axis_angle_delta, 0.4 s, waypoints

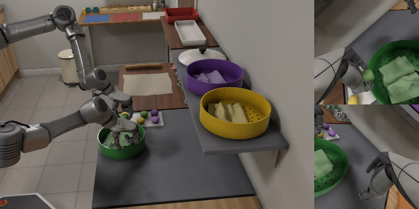R 724 -160 133, 0 0 -100, 97 26 0, 37, tips 13 14 134, 16 87 135, 7 47 80, -11 43 71. L 705 84 97, 0 1 -100, -100 10 0, 19, tips 14 -25 134, 17 -73 135, 7 -48 73, -11 -44 65. Base. Camera 779 -1116 919, 6 84 -54, 100 -9 -3

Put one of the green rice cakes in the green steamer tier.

right position: 0.0 -0.1 0.0; thumb: 0.0 0.0 0.0; index: 0.0 0.0 0.0; middle: 0.0 0.0 -0.1; ring: 0.0 0.0 -0.1
left position: -0.3 -8.2 -0.4; rotation: -0.05 -0.01 -1.00 4.5; gripper: 0.4; thumb: -0.1 -0.4 -0.1; index: 0.0 0.4 -0.1; middle: 0.0 0.0 0.0; ring: 0.0 0.0 0.0
base: 0.0 0.0 0.0
